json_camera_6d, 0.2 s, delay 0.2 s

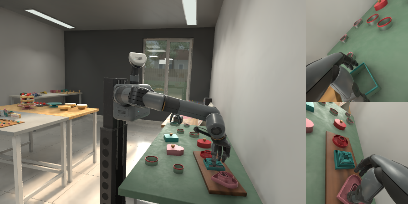R 311 281 855, -5 99 12, 70 -5 71, 55, tips 17 11 123, 27 83 125, 6 83 125, -13 40 66. L 239 214 1923, -3 99 13, -84 -10 54, 93, tips 17 8 123, 29 -101 125, 6 -101 125, -13 -40 67. Base. Camera 481, 5 -99 -13
{"right": {"position": [0.311, 0.281, 0.855], "rotation": [-0.713, -0.122, 0.691, 0.700, -0.048, 0.713], "gripper": 0.055, "thumb": [0.017, 0.011, 0.123], "index": [0.027, 0.083, 0.125], "middle": [0.006, 0.083, 0.125], "ring": [-0.013, 0.040, 0.066]}, "left": {"position": [0.239, 0.214, 1.923], "rotation": [-0.545, 0.089, -0.834, -0.838, -0.098, 0.537], "gripper": 0.093, "thumb": [0.017, 0.008, 0.123], "index": [0.029, -0.101, 0.125], "middle": [0.006, -0.101, 0.125], "ring": [-0.013, -0.040, 0.067]}, "base": [0.000, 0.000, 0.000]}

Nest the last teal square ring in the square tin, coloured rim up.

{"right": {"position": [0.311, 0.281, 0.856], "rotation": [-0.713, -0.122, 0.691, 0.700, -0.048, 0.713], "gripper": 0.055, "thumb": [0.017, 0.011, 0.123], "index": [0.027, 0.084, 0.125], "middle": [0.006, 0.083, 0.125], "ring": [-0.013, 0.040, 0.067]}, "left": {"position": [0.238, 0.218, 1.924], "rotation": [-0.545, 0.090, -0.834, -0.838, -0.099, 0.537], "gripper": 0.093, "thumb": [0.017, 0.008, 0.123], "index": [0.028, -0.101, 0.125], "middle": [0.006, -0.102, 0.125], "ring": [-0.013, -0.040, 0.067]}, "base": [0.000, 0.000, 0.000]}
